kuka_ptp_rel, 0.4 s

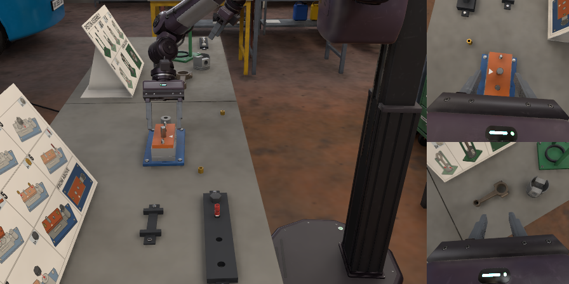R joints 73 86 -78 127 -70 -32 -34, 464 -371 199, 51 -19 -84, -34 -94 0, 45. L joints 93 -3 -140 52 -81 17 60, 566 214 87, -7 54 -84, 99 13 1, 68. Torso joints 789. Base. Camera 369 1248 576, 5 -89 -46, -100 -6 0

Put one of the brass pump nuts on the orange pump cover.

R: PTP_REL {A1 0.15, A2 0.09, A3 0.12, A4 -0.07, A5 -0.14, A6 0.28, A7 -0.08}
L: PTP_REL {A1 8.17, A2 19.87, A3 6.88, A4 24.98, A5 6.08, A6 -7.29, A7 20.62}
SET_torso({t1 -1.7})
